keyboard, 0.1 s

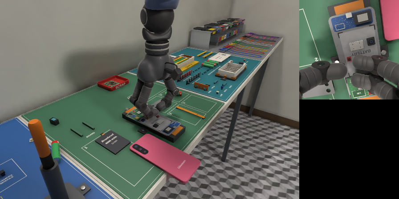R 21 313 490, 1 100 0, -82 1 -58, 6, tips 0 -15 158, 15 14 160, -15 14 160. Base. Camera 349, 0 49 87, 100 -1 0

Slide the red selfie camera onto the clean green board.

> d1 f3 w1
